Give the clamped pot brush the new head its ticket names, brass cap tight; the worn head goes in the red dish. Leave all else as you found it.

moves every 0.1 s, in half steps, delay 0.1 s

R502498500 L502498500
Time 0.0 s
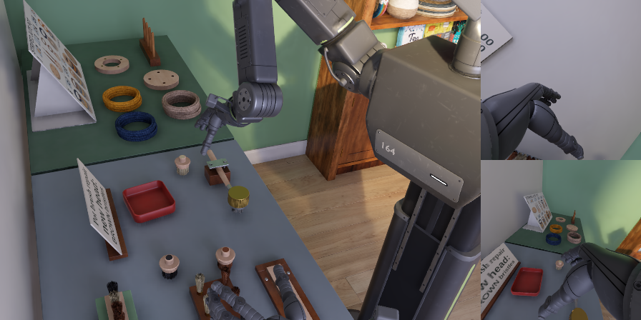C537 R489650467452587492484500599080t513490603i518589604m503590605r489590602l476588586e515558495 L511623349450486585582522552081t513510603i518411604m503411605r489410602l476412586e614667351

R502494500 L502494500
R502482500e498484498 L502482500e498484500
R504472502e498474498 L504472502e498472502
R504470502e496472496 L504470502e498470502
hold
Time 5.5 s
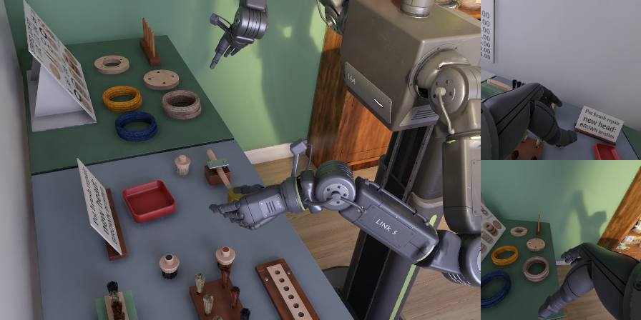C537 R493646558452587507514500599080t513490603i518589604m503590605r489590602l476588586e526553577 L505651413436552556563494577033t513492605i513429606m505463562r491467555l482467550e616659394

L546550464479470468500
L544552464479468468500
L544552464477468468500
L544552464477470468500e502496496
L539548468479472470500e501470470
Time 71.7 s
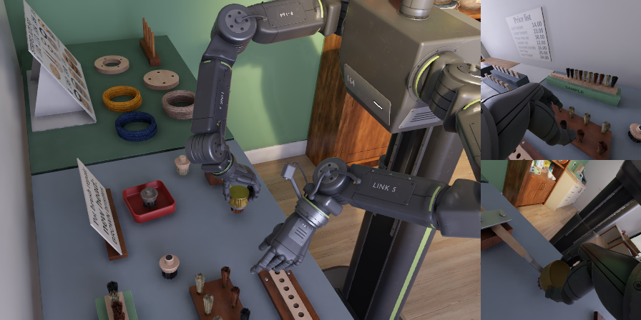C537 R511697474499600500597501525044t514512605i517569605m502568605r489559602l477563592e502610526 L519669399448584517529499596029t513489604i513432605m505464562r491466555l482467550e604606371

R502498504498640498500
R502498504498640500500r500497499
R502498502498640500500t504545481r501494499
R504498502498638500500
R502498502498606498500r500497500
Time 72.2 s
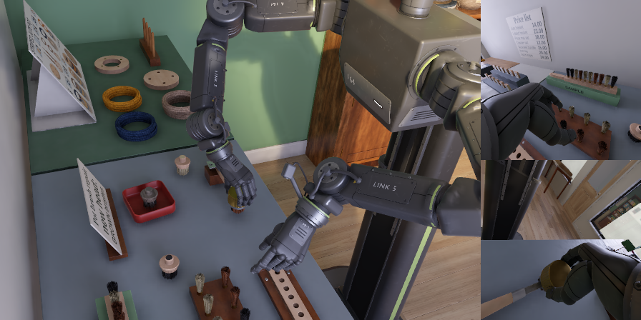C537 R511697474499600501572501431044t513512605i517569605m502568605r490560602l477563592e499605545 L520669400448584517529499596029t513489604i513432605m505464562r491466555l482467550e604606371

R502498502498562498500m502484496r500499500
hold
Rr500501500
Rt504543483i500473494
Rt504543482i500472493m502484496r500499500
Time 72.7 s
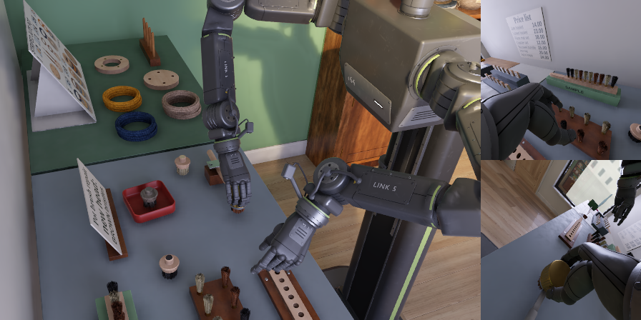C537 R511697474500600500542500409044t512512605i517569605m502568605r489561602l477563592e499599545 L519669399448584517529499596029t513489604i513432605m505464562r491466555l482467550e604606371

Rt502530492i499482497m501489498
Rt500507500i498496500m500497500r500499500
R502498502500496500500t500499500i499501500m499500500r500501500l500501500
R502498502500490500500t500499500i499502500m500501500r500502500l500502500
R502498502500482500500t501499500i500502500m500502500r500503500l500503500
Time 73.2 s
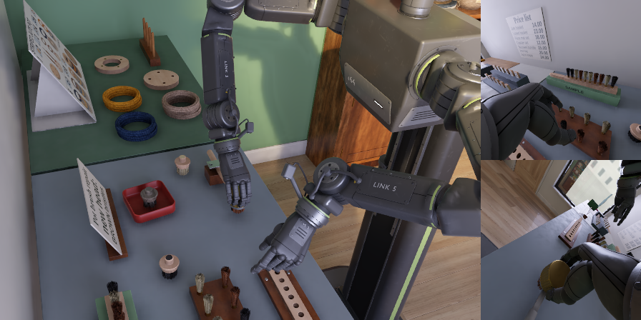C537 R511697474500600500543500410048t512510605i518570605m502569606r489561602l477564592e499600545 L520669399448584517529499596029t513489604i513432605m505464562r491466555l482467550e604606371

R502500502500470500500t500499500i500502500m500503500r500504500l500503500
R502500502500450500500t500494499i500506500m500507500r500509500l500508500
R502500502500418500500t500490499i500509500m501509500r500512500l500508500
R500498502500390500500t500494500i500506500m501505500l500507500
R500498502500372500500t500498500i500501500m501500499
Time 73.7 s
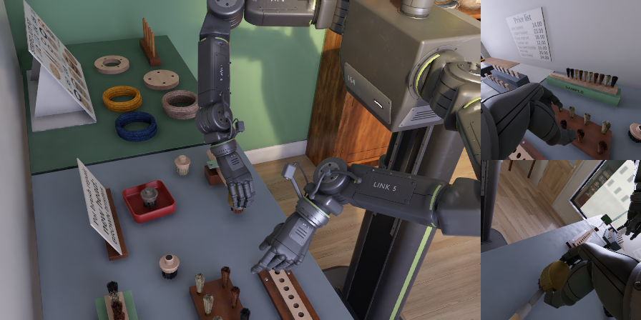C537 R511697474499600500573501431063t513502604i517578606m502577606r489572602l477573592e499608544 L520669399448584516529499596029t513489604i513432605m505464562r491466555l482467550e604606371

R500498502500366500500t500502500i500497499m501497499l500502499
R502498500500364500500i500496500
R502498500500362500500t500502500
R504498500502362500500m500499500l500500501e532498383
R504498500502362500500e543464374
